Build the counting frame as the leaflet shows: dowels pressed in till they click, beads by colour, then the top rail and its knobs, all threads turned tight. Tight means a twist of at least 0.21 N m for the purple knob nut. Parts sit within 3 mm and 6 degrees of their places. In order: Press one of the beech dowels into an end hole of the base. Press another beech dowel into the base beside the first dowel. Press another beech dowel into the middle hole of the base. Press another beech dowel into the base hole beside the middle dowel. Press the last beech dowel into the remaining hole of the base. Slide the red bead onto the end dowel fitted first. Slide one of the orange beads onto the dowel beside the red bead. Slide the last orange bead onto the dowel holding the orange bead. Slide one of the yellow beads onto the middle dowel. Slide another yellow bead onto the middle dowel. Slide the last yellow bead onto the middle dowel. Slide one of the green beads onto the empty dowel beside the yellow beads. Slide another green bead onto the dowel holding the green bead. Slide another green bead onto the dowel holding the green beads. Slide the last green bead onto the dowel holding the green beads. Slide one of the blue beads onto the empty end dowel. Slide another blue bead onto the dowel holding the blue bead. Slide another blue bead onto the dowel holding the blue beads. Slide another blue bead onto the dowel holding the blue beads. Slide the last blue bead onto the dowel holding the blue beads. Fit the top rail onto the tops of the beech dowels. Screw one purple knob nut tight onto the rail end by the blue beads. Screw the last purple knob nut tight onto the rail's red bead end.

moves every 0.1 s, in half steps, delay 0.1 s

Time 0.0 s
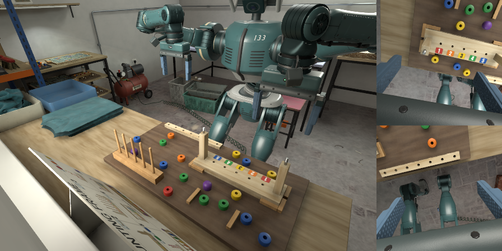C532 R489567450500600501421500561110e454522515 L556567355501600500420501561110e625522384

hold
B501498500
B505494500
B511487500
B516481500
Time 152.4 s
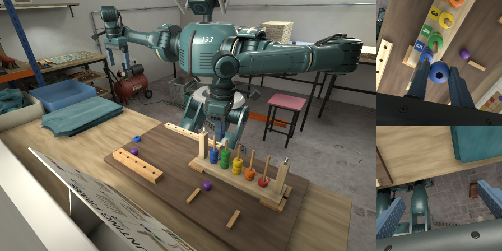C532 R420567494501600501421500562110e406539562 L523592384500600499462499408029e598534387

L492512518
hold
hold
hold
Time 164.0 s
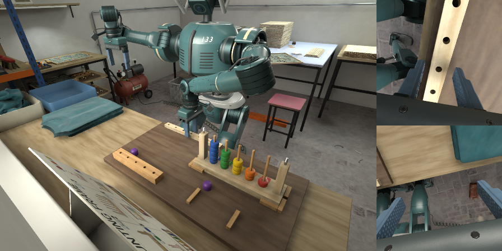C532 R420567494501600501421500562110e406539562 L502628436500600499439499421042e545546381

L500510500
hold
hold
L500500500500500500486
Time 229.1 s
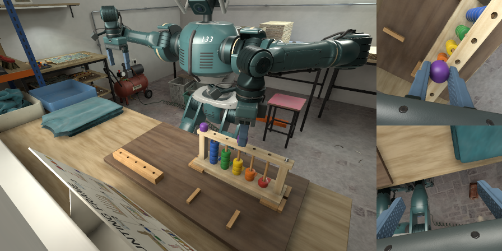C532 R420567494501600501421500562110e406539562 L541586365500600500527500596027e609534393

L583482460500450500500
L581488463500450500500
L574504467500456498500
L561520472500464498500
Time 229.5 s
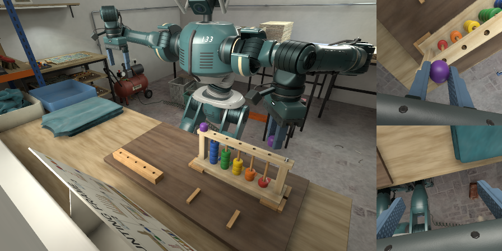C532 R420567494501600501421500562110e406539562 L560584356500600500486500599027e619542400

L538532480500476500500
L520534489500488500500
L507522496
hold
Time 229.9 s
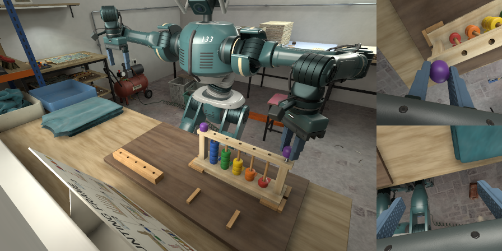C532 R420567494501600501421500562110e406539562 L566590353501600500475500597027e622545403

L498500500500500500500
hold
hold
L500504502
L502510501
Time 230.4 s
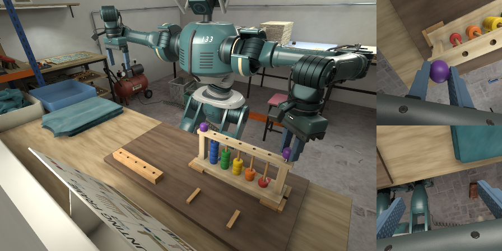C532 R420567494501600501421500562110e406539562 L566590353501600500475500597027e621545403

L502512501
L500512502
L500512500
L500512500500498500500
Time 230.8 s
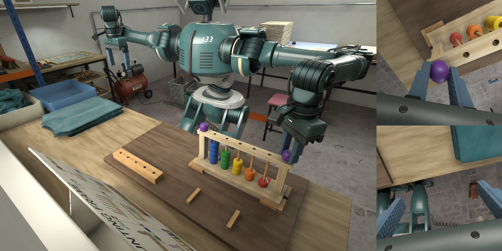C532 R420567494501600501421500562110e406539562 L566592354501600500475500597027e622545403

L500500500500500500500
hold
hold
hold
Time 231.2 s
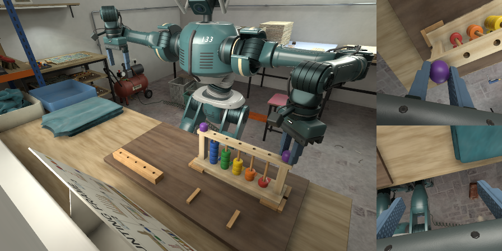C532 R420567494501600501421500562110e406539562 L566593354501600500475500597027e622545403

hold
hold
hold
L500502500500498500500
L500504500
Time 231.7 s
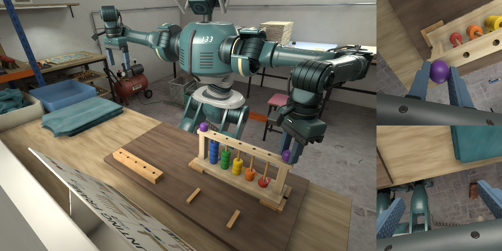C532 R420567494501600501421500562110e406539562 L566592354501600500474500597027e622545403

L500508500
hold
L500506500
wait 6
L502506501
L502506500
L501506498
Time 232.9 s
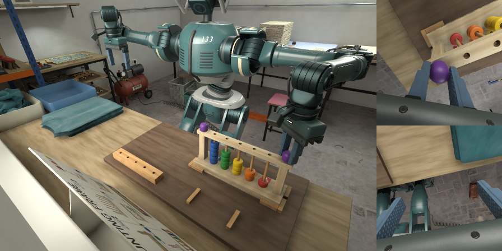C532 R420567494501600501421500562110e406539562 L566593354500600500474500597027e622545403

L499506496
L500506498
hold
L498506499
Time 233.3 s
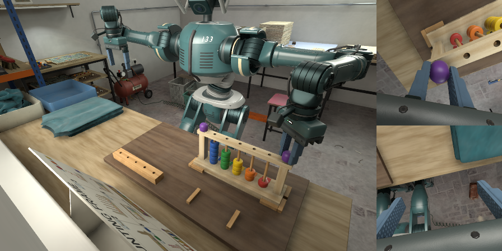C532 R420567494501600501421500562110e406539562 L566593354501600500474500597027e622545403

L498506500
L499506502
hold
L497506503
L499506504
L501504504
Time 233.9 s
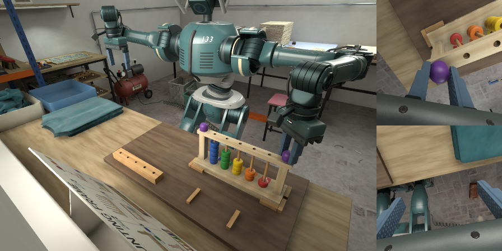C532 R420567494501600501421500562110e406539562 L566593354501600500474501597027e622545403

hold
L503506503
L502506501
L504506501
L506506499
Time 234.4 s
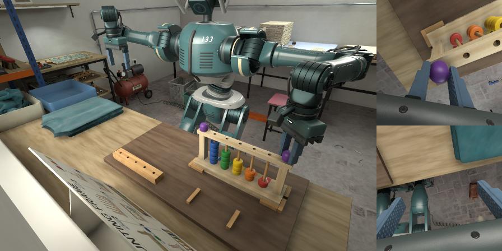C532 R420567494501600501421500562110e406539562 L566593354500600500474500597027e622546403

hold
L503506497
L505506495
L504506493
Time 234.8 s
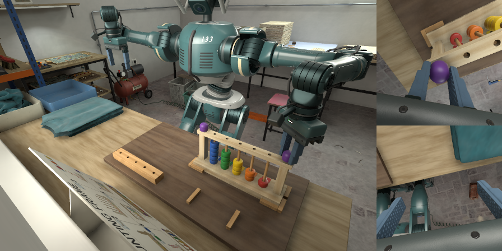C532 R420567494501600501421500562110e406539562 L566593354500600500474500597027e622545403

L502506493
L500508494
L500508494
L501506496
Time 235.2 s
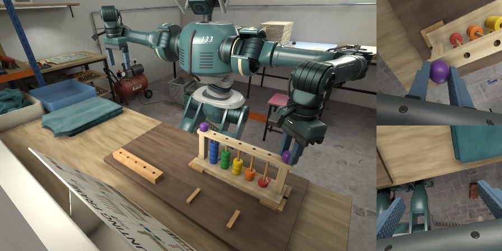C532 R420567494501600501421500562110e406539562 L566593354500600501474499597027e622545403

L501506498
L500506500
L500506502
L500506502
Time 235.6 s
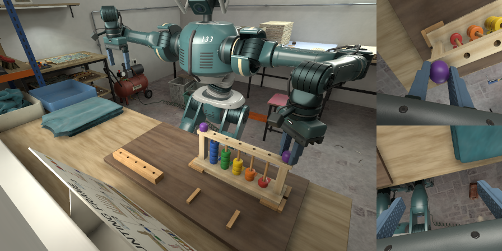C532 R420567494501600501421500562110e406539562 L566593354501600500474500597027e622545403

L498506500
L498504499
L496506499
L496506501
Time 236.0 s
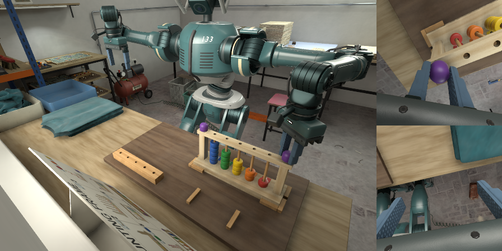C532 R420567494501600501421500562110e406539562 L566593354501600500474500597027e622545403

L495506503
L495504505
L493504506
L500500498500500500500
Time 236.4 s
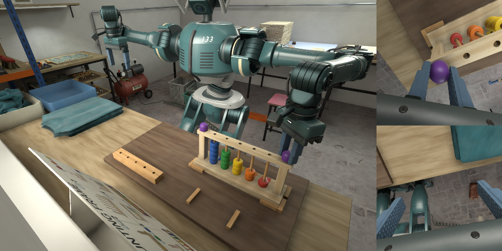C532 R420567494501600501421500562110e406539562 L566593354501600500474501596027e622545403

L500500498
hold
hold
hold
L500500500500530500507
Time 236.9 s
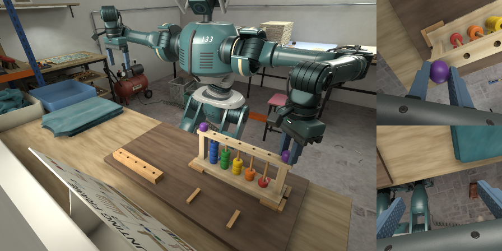C532 R420567494501600501421500562110e406539562 L566593354501600500474501597027e622545403

L500500500500564500500
L500500500500590500500
L500500498500604500500
L500500498502612500500
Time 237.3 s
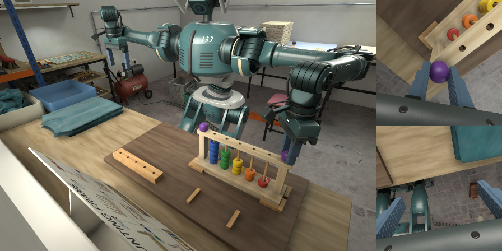C532 R420567494501600501421500562110e406539562 L566593354501600500523500597027e622545403

L500500500502614500500
L500500500500614500500
L500500500500614500500
L500500500500616500500
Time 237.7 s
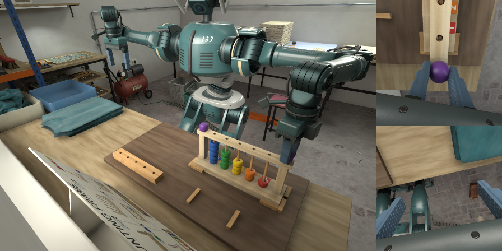C532 R420567494501600501421500562110e406539562 L566593354501600500587499549027e622545403

L500500500500616500500
L500500500500614500500
L500500500500614498500
L500500500500614498500
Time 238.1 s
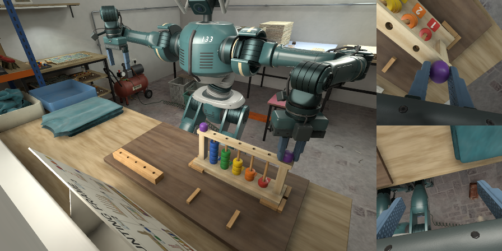C532 R420567494501600501421500562110e406539562 L566593354501600500595499467027e622546403

L500500500501614498500
L500500500501614498500
L500500500500616500500
L500500500500616500500
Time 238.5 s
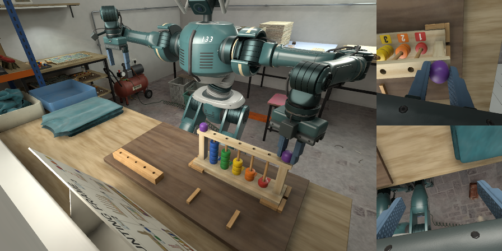C532 R420567494501600501421500562110e406539562 L566593354502600500549499413027e622546403

L500500500502614500500
L500500498502614500500
L500500498502616500500
L500500500502614500500
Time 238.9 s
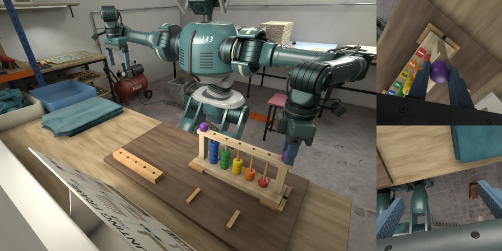C532 R420567494501600501421500562110e406539562 L566593354501600500457500410027e622546403

L502500500500614500500
L502500500500614500500
L500500500501614498500
L500500498501616498500
